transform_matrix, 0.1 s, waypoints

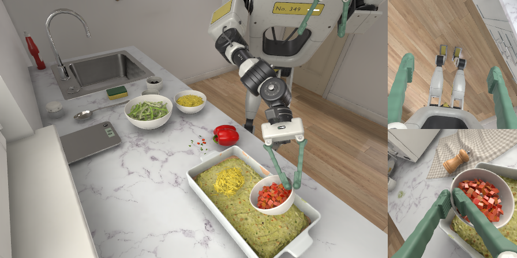R 981 -80 166, 85 19 -49, -1 -93 -37, 2. L 432 40 370, 0 0 -100, 0 -100 0, 124. Camera 1353 -252 612, -76 -14 -64, -19 98 1
right matrix: 0.522 -0.006 0.853 0.981 -0.316 -0.930 0.187 -0.080 0.792 -0.367 -0.488 0.166; gripper: 0.002
left matrix: 1.000 0.001 0.000 0.432 0.001 -1.000 0.000 0.040 0.000 0.000 -1.000 0.370; gripper: 0.124

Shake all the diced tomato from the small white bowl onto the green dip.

right matrix: 0.522 -0.001 0.853 0.979 -0.303 -0.935 0.185 -0.080 0.797 -0.355 -0.489 0.167; gripper: 0.000
left matrix: 1.000 0.001 0.000 0.432 0.001 -1.000 -0.001 0.040 0.000 0.001 -1.000 0.370
